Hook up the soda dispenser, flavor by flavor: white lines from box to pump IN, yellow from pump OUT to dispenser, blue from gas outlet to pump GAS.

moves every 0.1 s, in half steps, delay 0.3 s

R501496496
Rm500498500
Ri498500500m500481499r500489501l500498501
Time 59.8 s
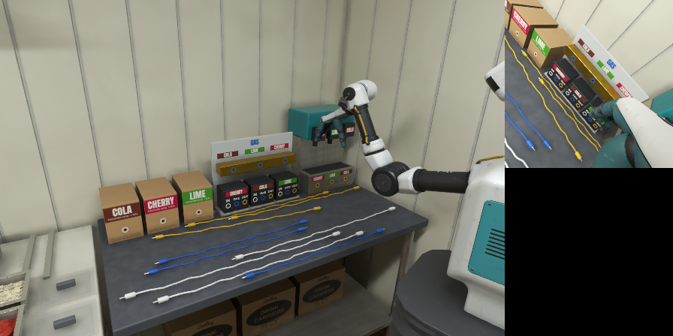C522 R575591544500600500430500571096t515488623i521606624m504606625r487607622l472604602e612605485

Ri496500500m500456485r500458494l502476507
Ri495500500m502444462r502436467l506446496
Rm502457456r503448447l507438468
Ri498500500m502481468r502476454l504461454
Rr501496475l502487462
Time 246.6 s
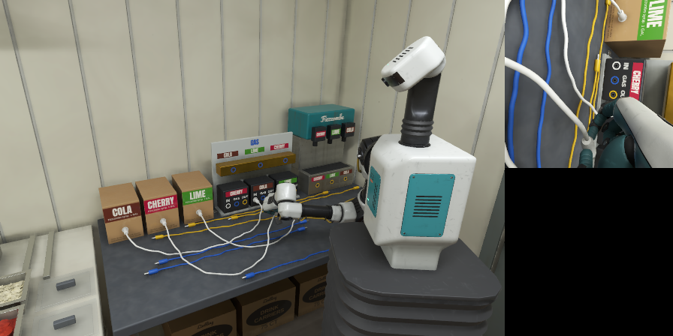C522 R526675556540572557412514545005t518533607i520559608m507545563r490542556l478542551e606650516

hold
hold
hold
hold
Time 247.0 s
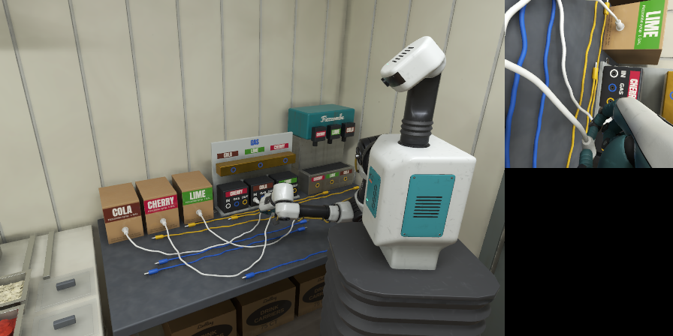C522 R524674554539572558411513544005t518533607i520559608m507545563r490542556l478542551e604650517

hold
R482496504501494502500
R462496512499486503500
R444496522499476503500
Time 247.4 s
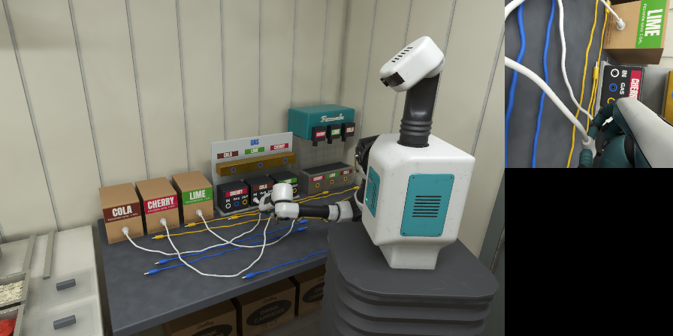C522 R524675555539572558411513544005t518533607i520559608m507545563r490542556l478542551e604650517

R436496524497468505500
R436496523498462507500
R442496521498462507500
R445496519498462507500
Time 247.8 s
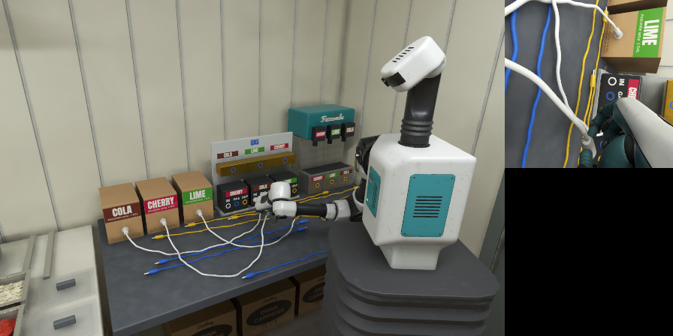C522 R517675557533573560408513536005t518533607i520559608m507545563r490542556l478542551e601649519

R447496519498462507500
R447496519498460507500
R448498521498460507500
R448498521498462507500
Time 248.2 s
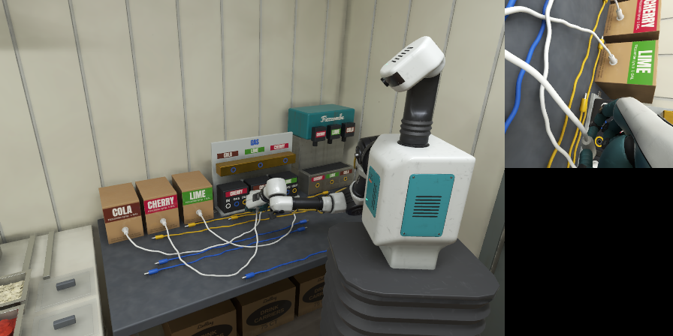C522 R505675562515574565401509512005t518533607i520559608m507545563r490542556l478542551e600644526

R446498521496462508500
R442498523496462508500
R441504525498464507500
R448516529498468507500
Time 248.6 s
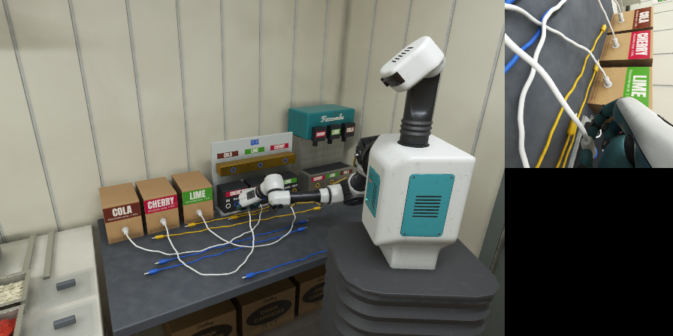C522 R494675567495575566401506485005t518533607i520559608m507545563r490542556l478542551e599638533

R459528530497474505500
R472532530499482503500
R482528523
R493516513
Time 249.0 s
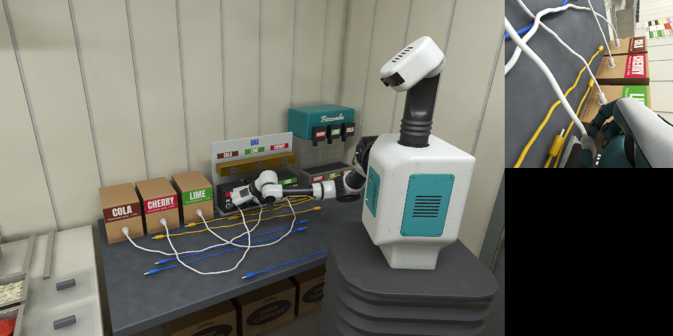C522 R482677572476576561407501462005t518533607i520559608m507545563r490542556l478542551e593636535

R499504503
hold
Rt502518490r500501499
hold
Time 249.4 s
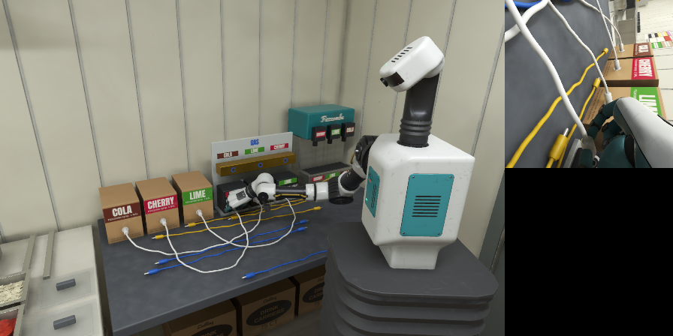C522 R477683577471576558411500455005t518533607i520559608m507545563r490542556l478542551e587638533

hold
hold
R501494497
hold
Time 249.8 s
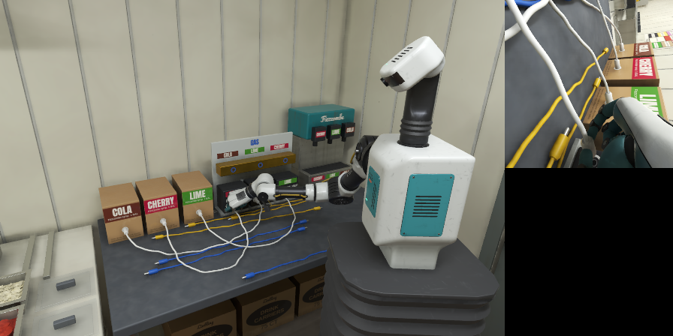C522 R478683577471576558411500455005t519533607i520559608m507545563r490543556l478542551e587638533

R502496499
hold
hold
hold
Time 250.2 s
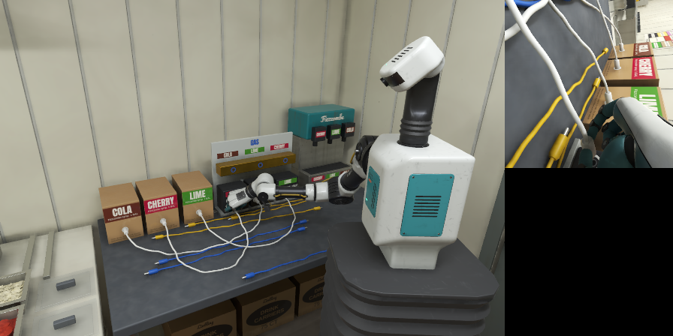C522 R478682577471576558411500455005t519533607i520559608m507545563r490543556l478542551e587638533

R499496498
R496496501
R495498504501498502500
R494498506
R494498506
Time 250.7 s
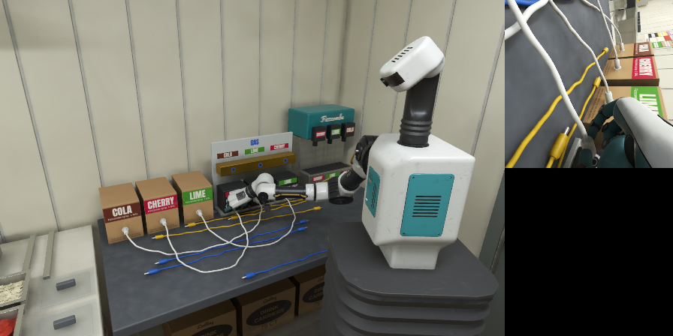C522 R477683577471576558411500455005t519533607i520559608m507545563r490543556l478542551e587638533

R494498506
R495500506502498499500
R495500506
R495498506
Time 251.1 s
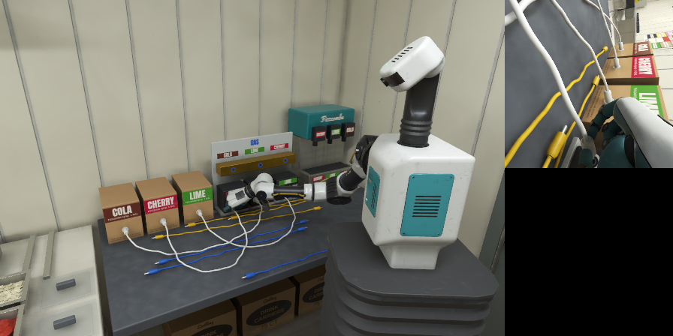C522 R476683579470575558411499454005t519533607i520559608m507545563r490543556l478542551e585638533

R495496506
R496496508
R496496508
R496496508
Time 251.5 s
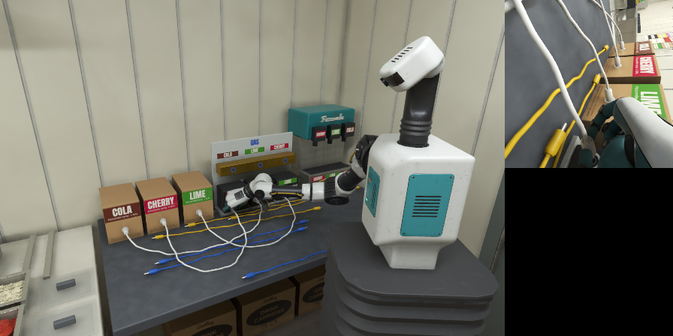C522 R475683581469575558411500453005t519533607i520559608m507545563r490543556l478542551e583638533

R498496507
R498496507
R498496507
R497498509
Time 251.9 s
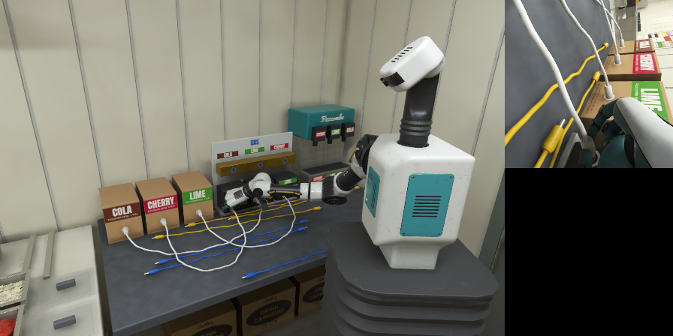C522 R474684583469575558411500454005t519533607i520559608m507545563r490543556l478542551e581638533

R495498510
R501498497
hold
hold
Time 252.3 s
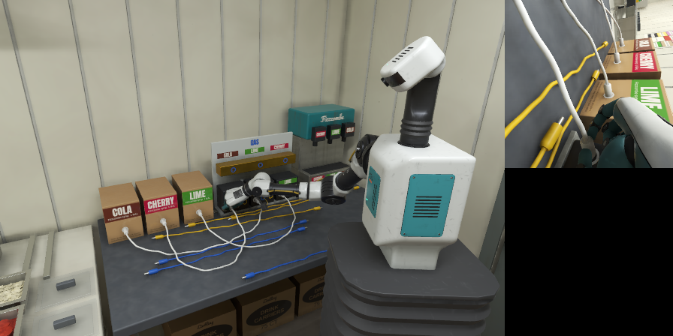C522 R473683584469575558412500453005t519532607i520559608m507545563r490543556l478542551e580637533

hold
hold
hold
R500496500508500504500
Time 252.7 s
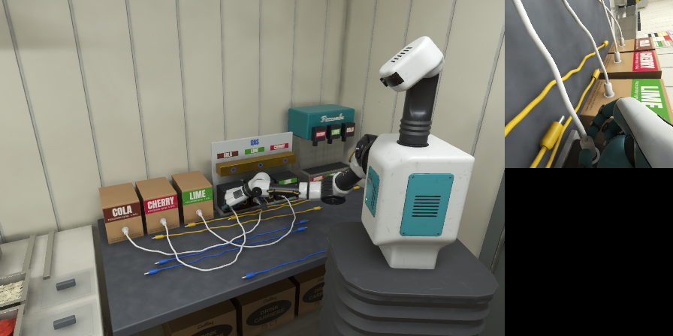C522 R473684584469575559411500454005t519533607i520559608m507545563r490543556l478542551e580637533

R498496507515500508500
R495496512520500510500
R494496514518500509500
R493496517513500507500
R492496521t500518489i502484491
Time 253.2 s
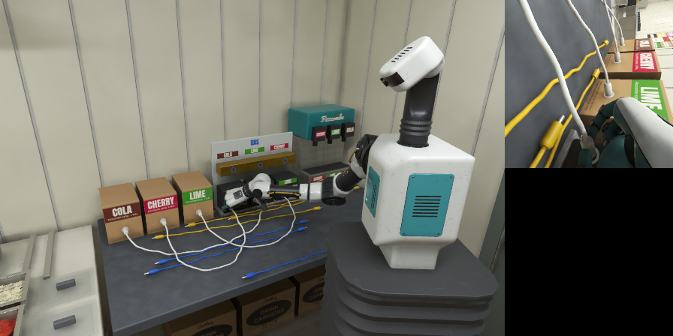C522 R473684584468572562411500453005t519533607i520559608m507545563r490543556l478542551e580638532

hold
hold
hold
R499494509
